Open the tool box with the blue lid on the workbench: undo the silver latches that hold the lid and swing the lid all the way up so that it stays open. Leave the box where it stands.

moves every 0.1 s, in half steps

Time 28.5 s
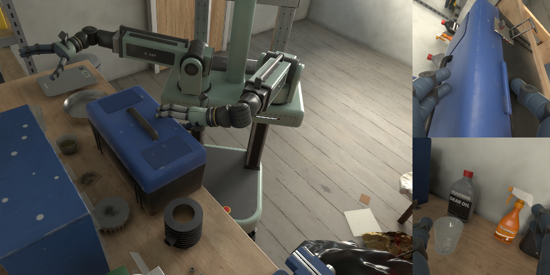C543 R358657502445507417420467550126t500425646i512574647m488574647e416655550 L477668446411536528544583535077t500547645i512453646m488453647e543650451

L497474495t500492500i500508500m500507500
L500468498500498498500t500492500m500506500
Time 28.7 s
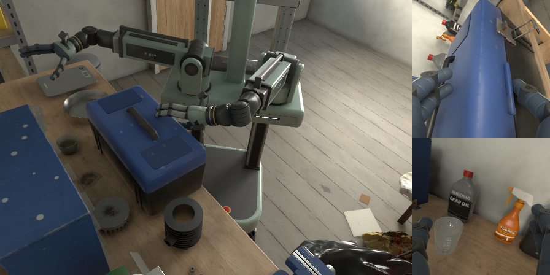C543 R358657502445507417420467550126t500425646i512574647m488574647e416655550 L477666446411536528544583535075t500548645i512456646m488456647e543649451

L497456495498498498500t500489500i500508500m500507500
L493444493499494496500t500486500i500507500m500507500
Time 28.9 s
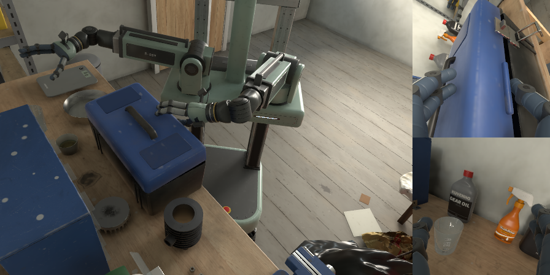C543 R358657502445507417420467550126t500425646i512574647m488574647e416655550 L477663446411537527545582535067t500544645i512461646m488459647e543647451

L486436490497492493500t500499500i500497500m500498500
L480430485498488489500t500501500i500496500m500497500
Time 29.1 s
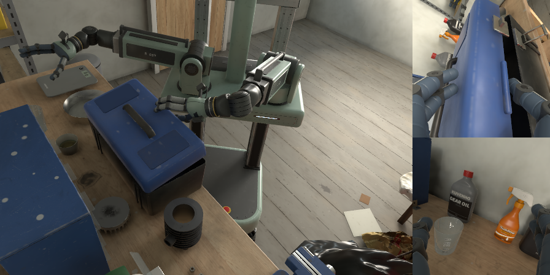C543 R358657502445507417420467550126t500425646i512574647m488574647e416655550 L476658445411539525546582535067t500544646i512461646m488460647e542642451

L473426479498486488500
L467422476497482483500t500497500i500499500m500499500
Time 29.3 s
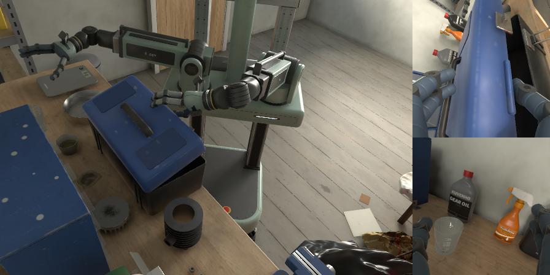C543 R358657502445507417420467550126t500425646i512574647m488574647e416655550 L474653444412542522547580537072t500547645i512458646m488458647e540637451

L460418471497480479500t500495500
L453418468496476475500t500498500m500501500
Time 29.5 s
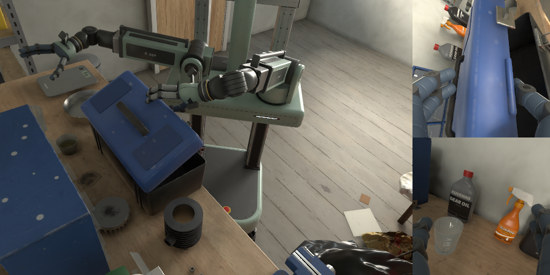C543 R358657502445507417420467550126t500425646i512574647m488574647e416655550 L471647442414548517550577539071t500546646i512458646m488458647e537629451

L445420463494474473500t500490500i500507500m500507500
L440424460493474470500t500480497i500515498m500515498
